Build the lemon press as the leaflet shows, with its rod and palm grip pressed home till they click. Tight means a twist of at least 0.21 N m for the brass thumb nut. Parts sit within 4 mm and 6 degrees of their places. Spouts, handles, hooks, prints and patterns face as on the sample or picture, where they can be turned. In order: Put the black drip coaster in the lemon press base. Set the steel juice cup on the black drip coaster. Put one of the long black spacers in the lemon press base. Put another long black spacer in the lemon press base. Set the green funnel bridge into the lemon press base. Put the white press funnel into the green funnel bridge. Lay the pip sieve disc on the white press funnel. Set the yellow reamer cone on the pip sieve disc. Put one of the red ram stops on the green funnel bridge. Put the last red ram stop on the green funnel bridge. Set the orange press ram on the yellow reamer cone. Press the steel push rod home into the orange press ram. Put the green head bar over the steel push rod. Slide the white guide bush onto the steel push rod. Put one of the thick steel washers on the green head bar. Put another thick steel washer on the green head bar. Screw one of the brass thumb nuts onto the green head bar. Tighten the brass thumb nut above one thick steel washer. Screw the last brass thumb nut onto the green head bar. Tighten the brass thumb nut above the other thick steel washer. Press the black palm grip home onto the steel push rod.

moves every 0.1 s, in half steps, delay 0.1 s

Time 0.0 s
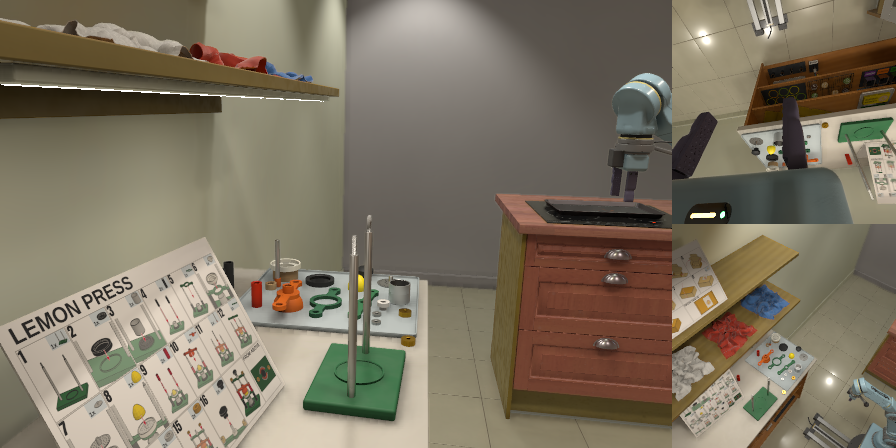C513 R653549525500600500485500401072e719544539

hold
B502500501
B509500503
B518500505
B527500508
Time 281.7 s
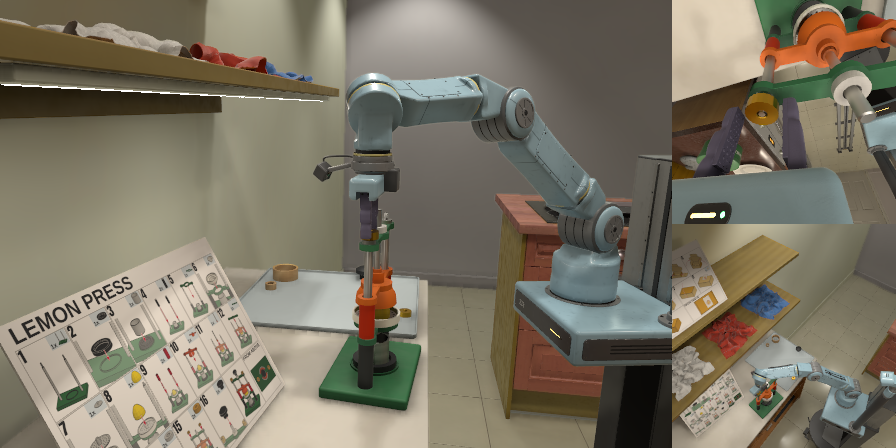C513 R518554467501600500524500597041e583506515

hold
R499500496500500500484
R496500492
hold
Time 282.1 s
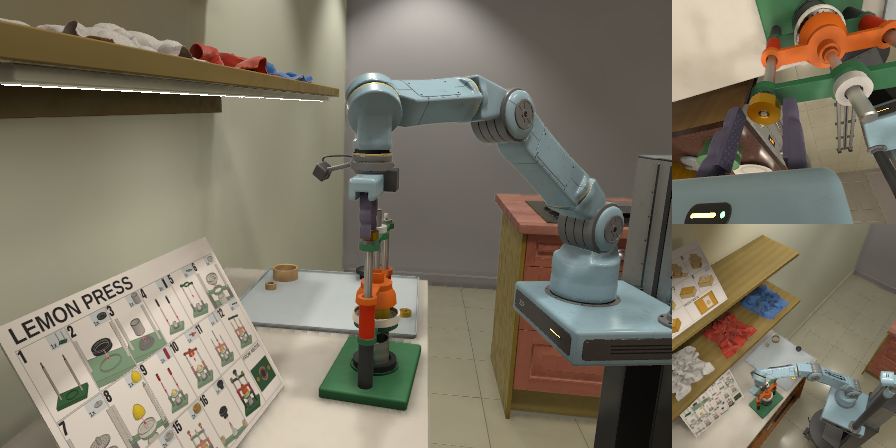C513 R518553466500600500523500597036e583507515

R498500499500504500500
R502500501500522500500
R504500501500544500500
R507500498500568500493
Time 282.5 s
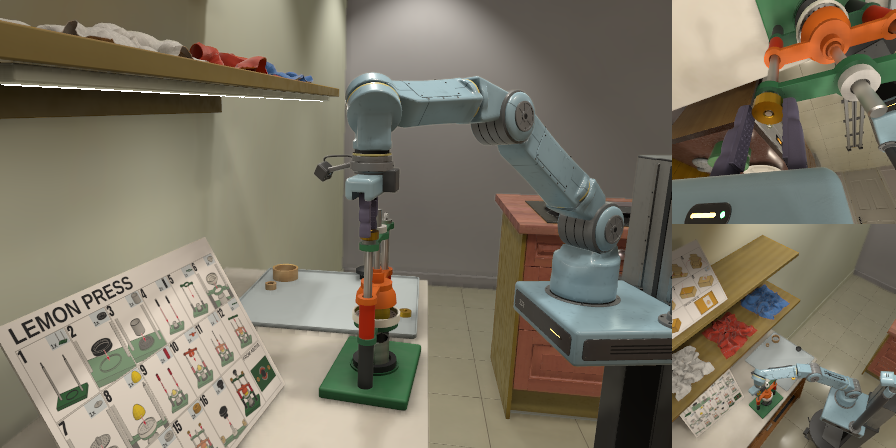C513 R518554465500600500535500594029e583507514

R508500496502588501504
R507500492503600499500
R505500491503604499500
R502500492500584500500
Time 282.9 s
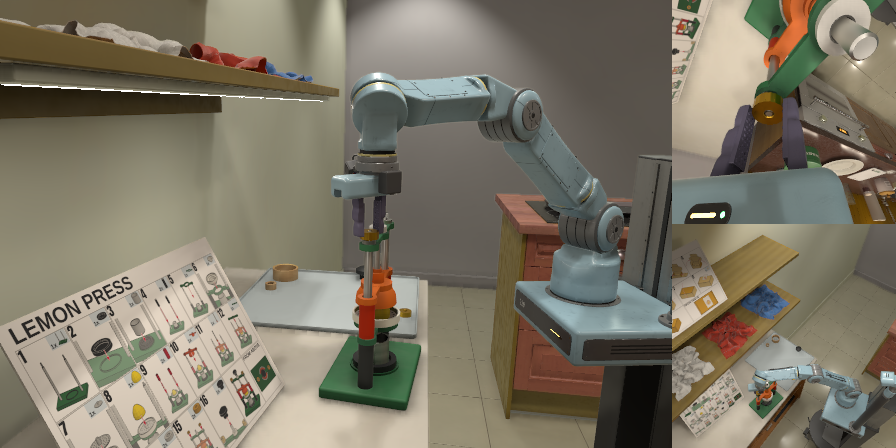C513 R520554464500600500586500552029e586506512

R500500494500556500500
R497500495500538500500
R497500497500534500500
R497500497500534500500
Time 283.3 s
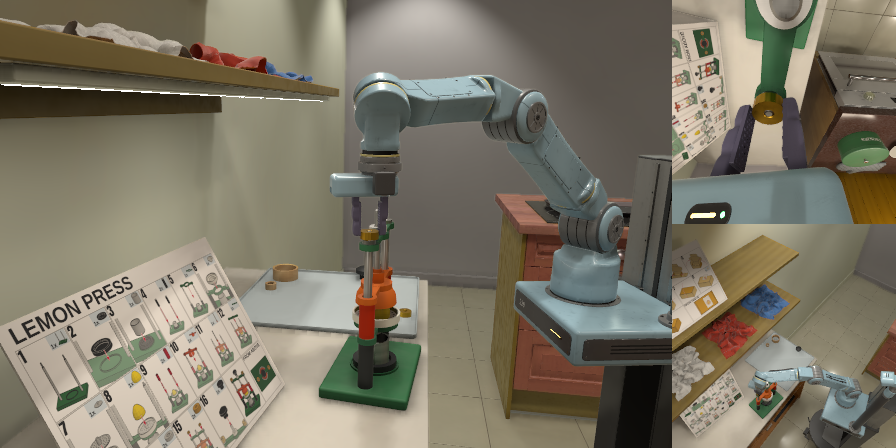C513 R521554462500600499599500512029e587506509

R497500497500534500500
R496500494501548498500
R492502491501578498500e502518475
R491502489502600501500
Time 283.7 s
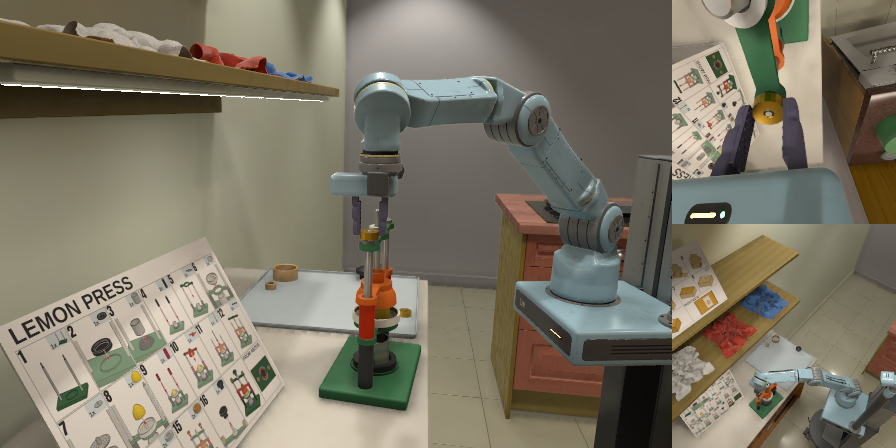C513 R521554461501600499597499477029e588507508

R487502489502608501500
R484502491500608500500
R483502494500608500500
R480502498502608501500
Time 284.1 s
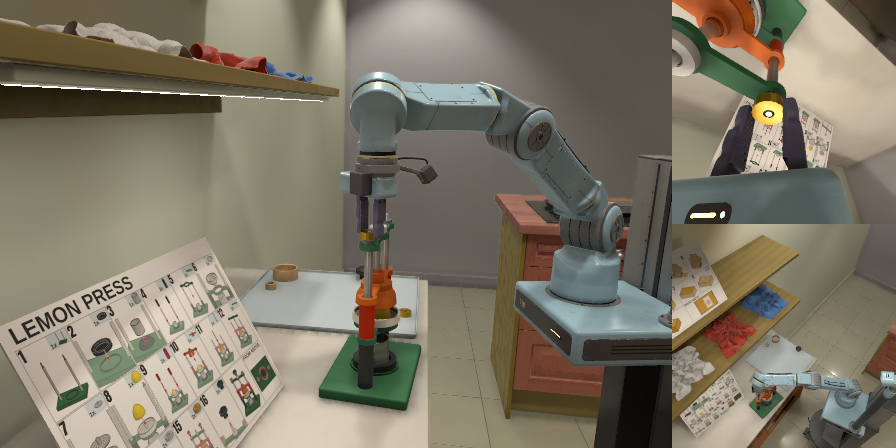C513 R519554458501600499549499413029e588512502

R479502499503608499500
R480502504500608500500
R481502506500608500500
R482502511502608501500
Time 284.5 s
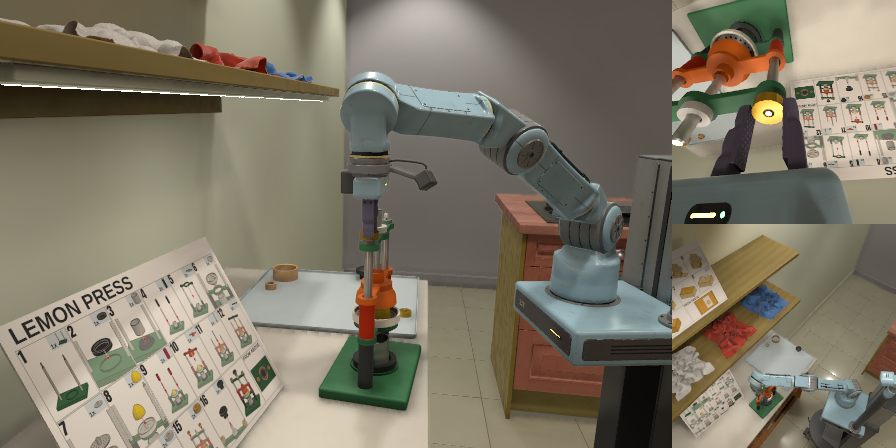C513 R516554458501600499469500405029e585518500

R483502513502608501500
R485502514503608499500
R488502517503606499500
R490502518503602499500
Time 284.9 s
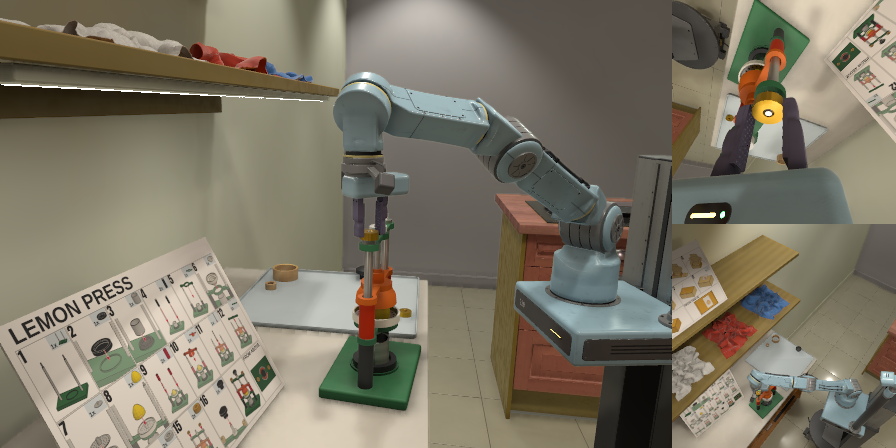C513 R514554460501600499409500458029e582521500

R494502519503604499500
R496502518503604499500
R498502518503606499500
R501502517502608501500e523492480
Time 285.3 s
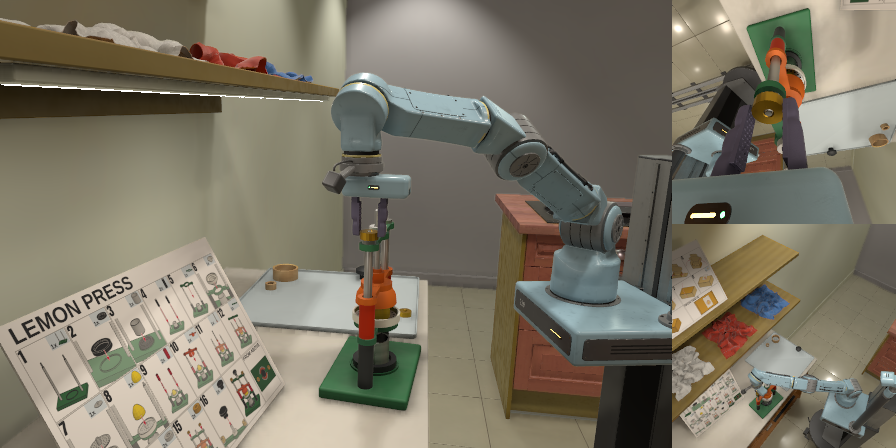C513 R514554462501600500406501535029e584520499

R505502516502608501500e526492477
R506502513503608499500e524496478
R509502511503610499500e523502476
R508502509503602499500
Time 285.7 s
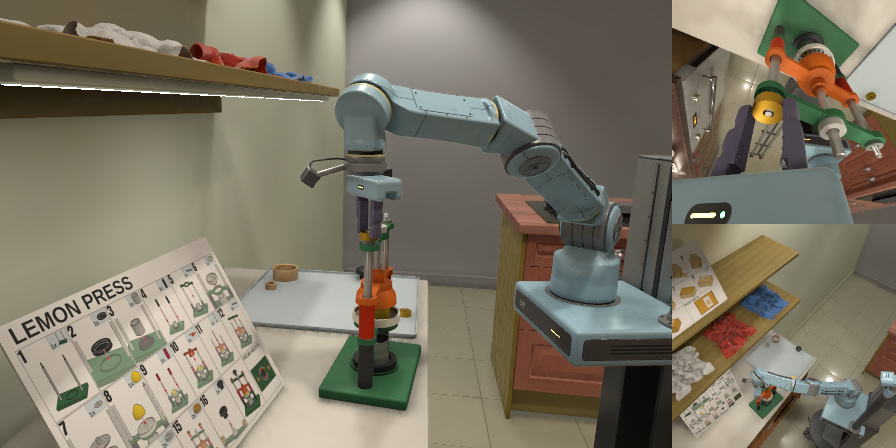C513 R516554465501600499463501593029e589519495

R506502506502580501500
R503502505502554501500
R499502504502526501500
hold
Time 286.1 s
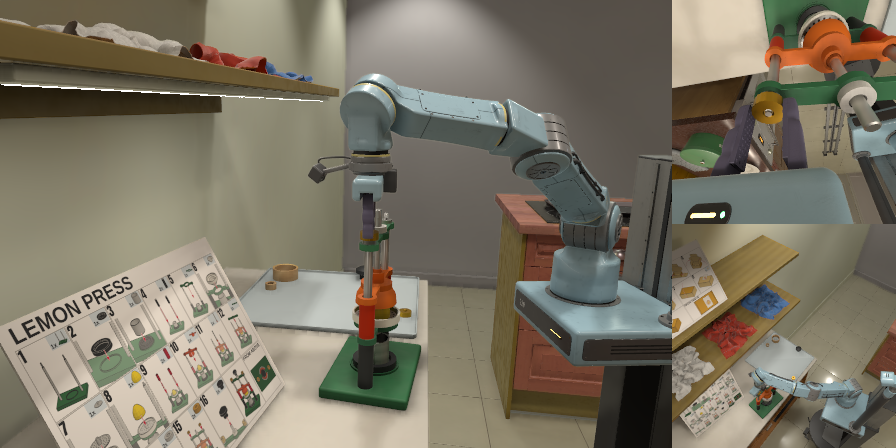C513 R517554465500600499514501599029e593519490

hold
R498502508502500501512
R499502510502498501500
R498500508500478500500
